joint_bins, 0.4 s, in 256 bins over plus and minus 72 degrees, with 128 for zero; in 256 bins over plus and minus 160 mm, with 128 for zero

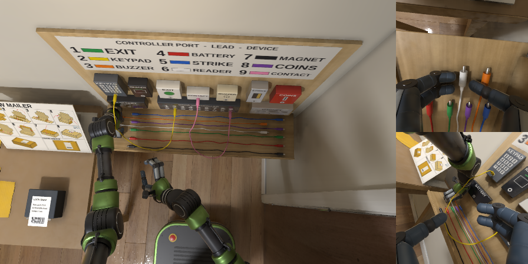R joints -40 -1 102 32 -59 19, 499 190 173, 75 63 -21, 57 -44 70, 48, tips 0 -33 130, 12 32 131, -12 32 131. L joints 13 29 54 13 -44 160, 688 349 0, 1 0 -100, 100 0 1, 21, tips 0 20 129, 12 -18 131, -12 -18 130. Torso joints 691. Base. Camera 394 -37 1268, 22 3 -98, 5 -100 -2

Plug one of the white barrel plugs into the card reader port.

128 128 128 128 128 128 97 128 128 128 128 128 128 128 128 128 128 128 128 128 128 128 16 128 124 128 128 133 128 128 134 128 128 128 128 128
